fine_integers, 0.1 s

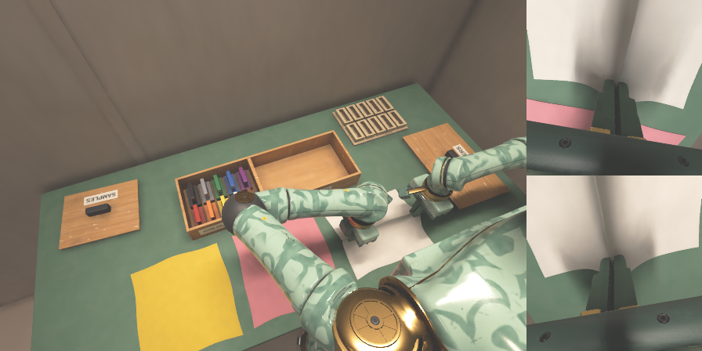R 291 -158 47, 1 0 -100, 100 -1 1, 2. L 295 57 47, 0 0 -100, -100 2 0, 2. Base. Camera 72 373 870, 52 -16 -84, -35 -93 -4
29134,-15784,4695,22295,22074,64,248,29498,5671,4663,-22012,22406,44,241,0,0,0

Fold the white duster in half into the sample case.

29074,-15808,7356,22243,22023,-6,0,29540,5662,7325,-22015,22403,90,0,-1,0,-2
